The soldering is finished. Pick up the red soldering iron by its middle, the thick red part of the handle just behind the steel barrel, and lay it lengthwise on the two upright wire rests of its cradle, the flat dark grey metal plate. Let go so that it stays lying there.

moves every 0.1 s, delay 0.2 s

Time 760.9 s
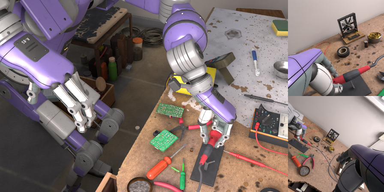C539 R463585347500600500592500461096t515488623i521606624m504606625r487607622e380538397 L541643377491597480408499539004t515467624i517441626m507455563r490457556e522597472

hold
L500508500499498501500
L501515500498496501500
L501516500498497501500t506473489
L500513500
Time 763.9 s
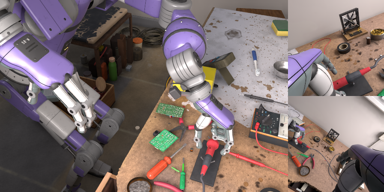C539 R463585347500600500592500461096t515488623i521606624m504606625r487607622e380538397 L542647378491597477406499535029t515483624i515423625m507457574r490460566e523601474

L493463512e508473509
L489463514e508468512
L487469514e506475509
L487476511e503482506
L490484507e502490505
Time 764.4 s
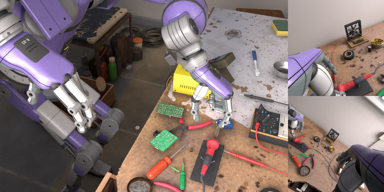C539 R463586347500600500592500461096t515488623i521606624m504606625r487607622e380538397 L539630383491597476406500535029t515483624i515423625m507457574r490460566e527589479

L496493503
L499498501
hold
hold
hold
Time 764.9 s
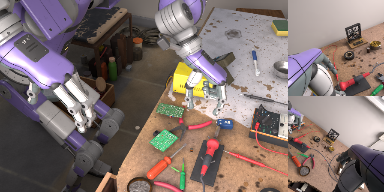C539 R463585347500600500592500461096t515488623i521606624m504606625r487607622e380538397 L535623387491597477406499535029t515483624i515423625m507457574r490460566e529584482

hold
hold
hold
hold
hold
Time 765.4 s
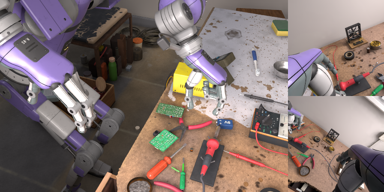C539 R463585347500600500592500461096t515488623i521606624m504606625r487607622e380538397 L535623387491597477406499535029t515483624i515423625m507457574r490460566e529584482

hold
hold
hold
hold
hold
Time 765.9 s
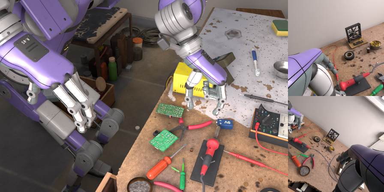C539 R463585347500600500592500461096t515488623i521606624m504606625r487607622e380538397 L535623387491597477406499535029t515483624i515423625m507457574r490460566e529584482

done
